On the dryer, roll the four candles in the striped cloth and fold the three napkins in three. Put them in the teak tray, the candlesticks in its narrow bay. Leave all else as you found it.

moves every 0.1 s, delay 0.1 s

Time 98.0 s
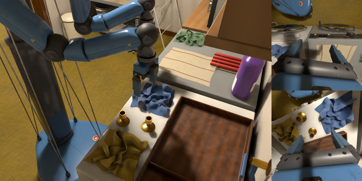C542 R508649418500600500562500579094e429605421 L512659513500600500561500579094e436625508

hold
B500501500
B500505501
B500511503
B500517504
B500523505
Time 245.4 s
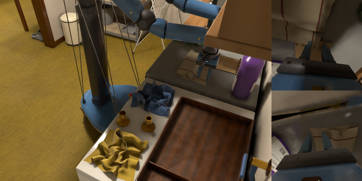C542 R586683476500600500411500546036e511617503 L613681528500600500546500589036e551614578

R501505499 L500505499
R501506499 L500506499
R500507499 L499507499
R500507500 L499507500
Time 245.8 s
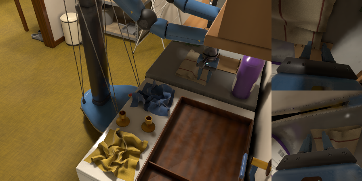C542 R586686476500600500411500546036e512616502 L614684528500600500546500589036e552613577

R500506500 L500507500
R500505500 L500507500
R500504500 L500505500
R500502500 L500503500
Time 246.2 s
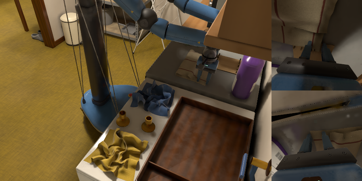C542 R586689476500600500411500546036e512615502 L613687528500600500546500589036e552612577

hold
hold
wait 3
R500501500
L499501500
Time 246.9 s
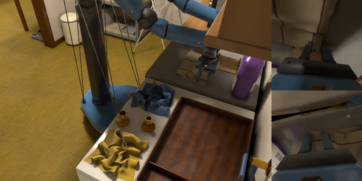C542 R586689476500600500411500546036e512615502 L614688528500600500546500589036e552611576

R500501500
R500501500 L500501500
hold
R500501500 L500500500
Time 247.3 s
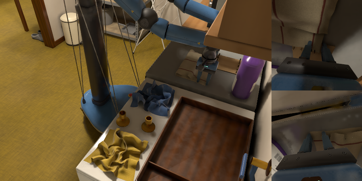C542 R586690476500600500411500546036e513615502 L613688528500600500546500589036e553611576

L500501500
hold
L500502500
R500502500
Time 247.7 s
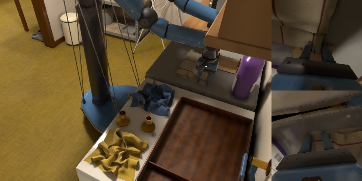C542 R586690476500600500411500546036e513615502 L614688528500600500546500589036e553611576

hold
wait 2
R499502500500500500497 L499502500500500500497
R499502501 L499503500
L499503499
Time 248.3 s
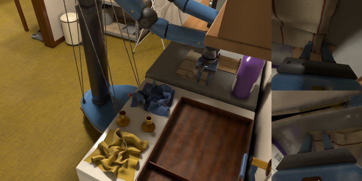C542 R586690476500600500411500546036e513615502 L613688528500600499546500589036e553611576

R498502501500500500496
R498502500500500500497 L499503499501500501497
R499502500
R499502500500500500497 L499503499500500500497
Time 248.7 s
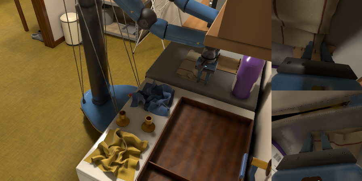C542 R586690476500600500411500546030e512616502 L613688527500600500546500589030e553610576

hold
R498502501500500500497 L499503499501500500497
hold
R498502500500500500497 L498503499500500500497
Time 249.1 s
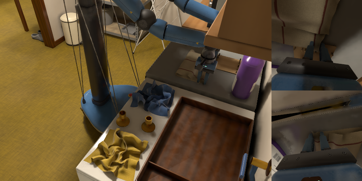C542 R585690476500600500411501546024e511617503 L613688527500600500546500589024e553610576

hold
R498502501500500501497 L498503499501500501497
hold
R498502501500500500497 L498503499500500500497
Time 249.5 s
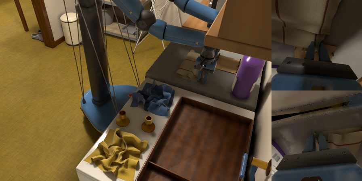C542 R585690477500600499411500546018e510617503 L613688526500600500546500589019e553610575

L498503498500500500500
R498502500501500500497 L498503498500500500497
R498502500 L498503498
R498502500500500500497 L498503498501500501497
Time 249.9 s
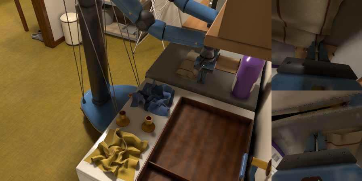C542 R584690477500600500411500546012e510618503 L613688526501600499546500589014e553610575

R498502501 L498503498
R499502501500500500497 L498503498
R498502501 L498503498
L498503498
